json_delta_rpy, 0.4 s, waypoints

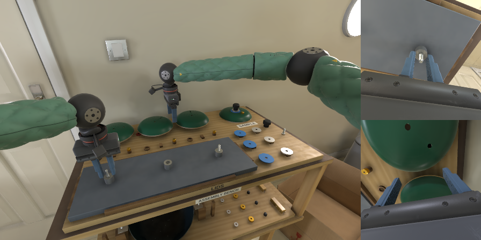R 905 34 87, 0 0 -100, 100 0 0, 90. L 613 315 81, 0 0 -100, -5 100 0, 24. Base. Camera 182 187 455, 85 -23 -47, -28 -96 -4

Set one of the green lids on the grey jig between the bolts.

{"right": {"position": {"x": 0.0, "y": 0.7, "z": 1.2}}, "left": {"position": {"x": 7.0, "y": -2.3, "z": 21.2}, "rotation": {"roll": -0.1, "pitch": 0.1, "yaw": -6.3}, "grip": 0.79}}
